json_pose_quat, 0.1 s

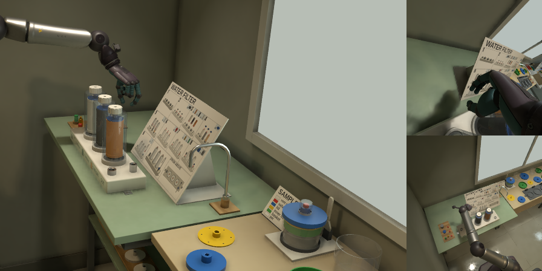R 706 92 184, -1 0 -100, 74 -68 0, 23, tips 15 28 124, 24 67 125, 6 67 125, -10 40 65, -21 39 59. Base. Camera 90 -1597 744, 46 82 -35, 89 -46 8
{"arm": {"position": [0.706, 0.092, 0.184], "rotation": [0.000, 0.916, 0.401, -0.004], "gripper": 0.023, "thumb": [0.015, 0.028, 0.124], "index": [0.024, 0.067, 0.125], "middle": [0.006, 0.067, 0.125], "ring": [-0.010, 0.040, 0.065], "little": [-0.021, 0.039, 0.059]}, "base": [0.000, 0.000, 0.000]}

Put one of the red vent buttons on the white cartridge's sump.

{"arm": {"position": [0.715, 0.158, 0.150], "rotation": [-0.001, 0.867, 0.499, 0.001], "gripper": 0.028, "thumb": [0.015, 0.025, 0.124], "index": [0.024, 0.068, 0.126], "middle": [0.006, 0.068, 0.126]}}
